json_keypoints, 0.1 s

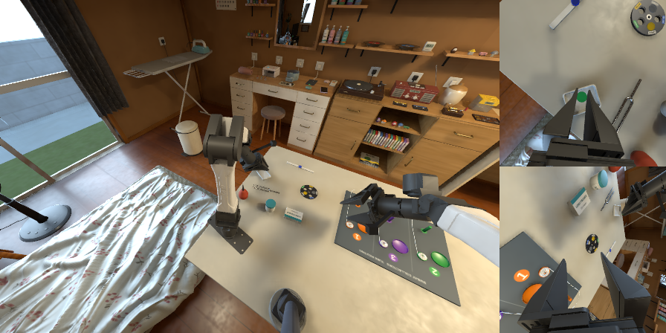R 346 -6 128, 9 71 -70, 11 69 72, 60. L 396 372 48, 35 -35 -87, -74 -67 -3, 17. Camera -99 53 647, 53 46 -71, 66 -75 0
{"right": {"points": [334.9, -91.1, 211.8, 341.5, -33.2, 99.4, 350.1, 22.0, 157.1]}, "left": {"points": [354.3, 413.2, 152.4, 382.0, 359.3, 47.2, 409.7, 384.2, 48.3]}}

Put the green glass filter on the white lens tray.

{"right": {"points": [334.8, -90.9, 211.7, 341.3, -33.1, 99.3, 349.9, 22.2, 157.0]}, "left": {"points": [348.1, 420.9, 149.8, 376.8, 370.1, 43.5, 402.7, 395.0, 44.6]}}
